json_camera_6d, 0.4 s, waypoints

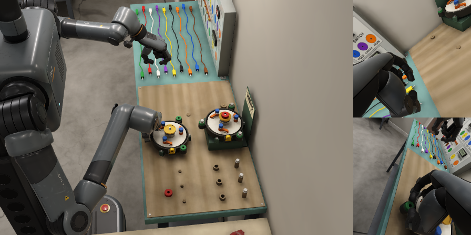R -97 58 1443, 0 67 74, 14 -73 66, 5, tips 16 30 108, 25 57 110, 6 45 65, -14 42 57. L -76 -207 1585, -1 68 74, -99 8 -8, 9, tips 17 -28 108, 25 -64 109, 6 -44 75, -13 -40 66. Base. Camera 1148, 1 -67 -74
{"right": {"position": [-0.097, 0.058, 1.443], "rotation": [-0.989, -0.109, 0.095, 0.145, -0.734, 0.664], "gripper": 0.005, "thumb": [0.016, 0.030, 0.108], "index": [0.025, 0.057, 0.110], "middle": [0.006, 0.045, 0.065], "ring": [-0.014, 0.042, 0.057]}, "left": {"position": [-0.076, -0.207, 1.585], "rotation": [0.113, 0.733, -0.671, -0.994, 0.079, -0.081], "gripper": 0.009, "thumb": [0.017, -0.028, 0.108], "index": [0.025, -0.064, 0.109], "middle": [0.006, -0.044, 0.075], "ring": [-0.013, -0.040, 0.066]}, "base": [0.000, 0.000, 0.000]}

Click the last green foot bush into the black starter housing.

{"right": {"position": [-0.097, 0.071, 1.456], "rotation": [-0.989, -0.113, 0.092, 0.146, -0.730, 0.668], "gripper": 0.000, "thumb": [0.023, 0.061, 0.088], "index": [0.023, 0.029, 0.086], "middle": [0.006, 0.045, 0.064], "ring": [-0.013, 0.042, 0.057]}, "left": {"position": [-0.075, -0.206, 1.585], "rotation": [0.115, 0.733, -0.670, -0.993, 0.079, -0.084], "gripper": 0.009, "thumb": [0.017, -0.028, 0.108], "index": [0.026, -0.064, 0.109], "middle": [0.006, -0.044, 0.075], "ring": [-0.013, -0.040, 0.066]}, "base": [0.000, 0.000, 0.000]}
